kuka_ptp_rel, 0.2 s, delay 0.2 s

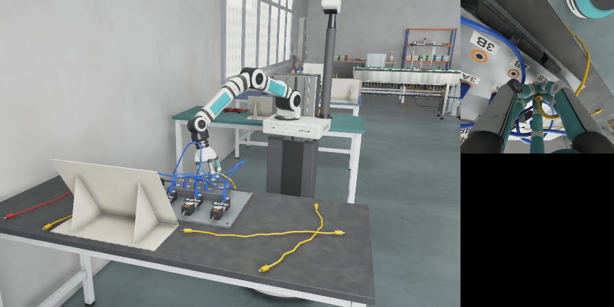R joints 17 60 61 19 62 -112, 731 -130 891, 4 29 -96, 8 95 29, 9, tips 0 -10 144, 11 -3 146, 9 10 145, -8 12 146, -11 -3 146. Torso joints 704. Base. Camera 2155 642 1499, -87 -41 -29, -43 90 1

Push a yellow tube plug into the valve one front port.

PTP_REL {A1 -0.06, A2 0.40, A3 -0.31, A4 0.01, A5 -0.09, A6 0.03}
GRIP(15.2)
